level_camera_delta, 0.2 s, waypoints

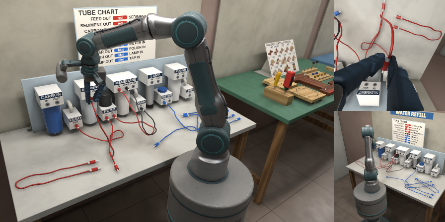R -299 507 971, -11 99 11, -91 -6 -40, 12. Base. Camera 796, 3 49 87, 100 -6 0

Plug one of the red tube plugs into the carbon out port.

R436516504501491498490
